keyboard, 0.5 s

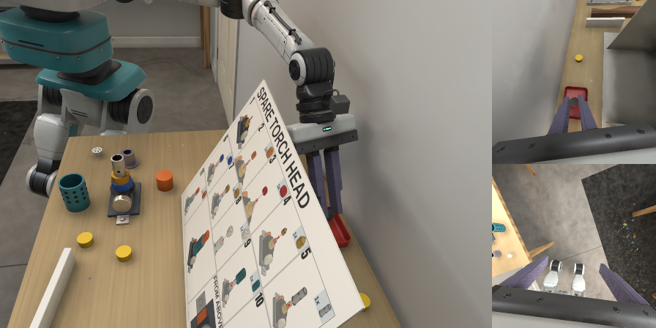R -673 268 692, 0 100 0, -95 0 32, 128. L 186 486 481, 22 86 -46, -91 0 -42, 20. Base. Camera 547, 4 63 78, 100 -6 0

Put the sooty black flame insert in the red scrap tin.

L> a3 f25 w16 x20
